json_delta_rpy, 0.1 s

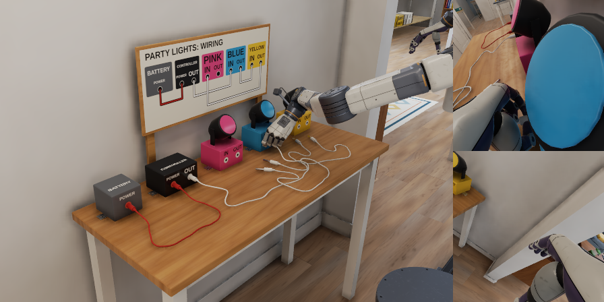R 374 -442 1111, 0 0 -100, 100 0 0, 96, tips 15 -12 123, 21 106 124, 4 106 125, -13 107 122, -28 104 102. L 661 263 825, 36 1 -93, 9 -100 3, 1, tips 14 -35 105, 19 -57 107, 7 -45 62, -10 -43 56, -22 -42 50. Base. Camera -233 1503 1519, 60 -67 -43, -74 -67 1

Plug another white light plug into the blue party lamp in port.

{"left": {"position": {"x": -1.5, "y": 0.8, "z": 0.2}, "rotation": {"roll": -0.2, "pitch": -0.3, "yaw": -0.2}, "grip": 0.00}}
